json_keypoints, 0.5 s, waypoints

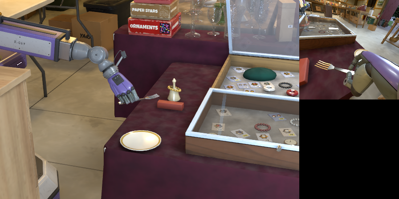R 693 56 81, 28 34 -90, 70 -71 -5, 0, tips 17 38 103, 19 58 104, 6 33 85, -9 30 81, -17 30 69. Camera 1301 -1619 881, -28 87 -41, 95 31 -1
{"arm": {"points": [658.9, 15.4, 188.3, 686.0, 63.4, 81.3, 700.1, 49.2, 80.4], "thumb": [17.5, 38.1, 102.6], "index": [19.5, 58.4, 103.6], "middle": [6.0, 32.6, 85.4], "ring": [-9.2, 29.8, 81.5], "little": [-16.6, 30.1, 69.4]}}

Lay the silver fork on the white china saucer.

{"arm": {"points": [709.3, -91.2, 193.2, 730.1, -54.4, 80.5, 744.1, -68.7, 80.2], "thumb": [17.6, 40.9, 100.5], "index": [20.1, 54.0, 101.1], "middle": [6.0, 32.7, 85.6], "ring": [-9.2, 29.8, 81.6], "little": [-16.7, 30.2, 69.6]}}
